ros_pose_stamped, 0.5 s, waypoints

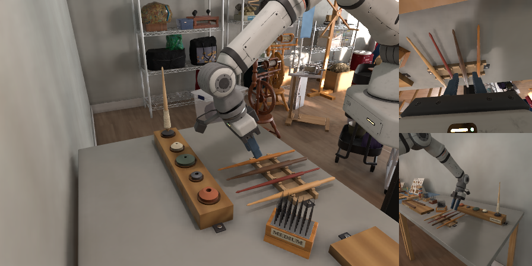R 551 277 889, -44 -15 -89, 35 -93 -2, 32. Camera 652 905 1258, 6 -89 -45, -100 -5 -3
pose: {position: {x: 0.5507, y: 0.2769, z: 0.8886}, orientation: {x: 0.955, y: 0.177, z: -0.235, w: 0.033}}
gripper: {position: 0.0324}

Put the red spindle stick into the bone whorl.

pose: {position: {x: 0.4631, y: 0.3065, z: 0.8546}, orientation: {x: 0.920, y: 0.198, z: -0.331, w: 0.071}}
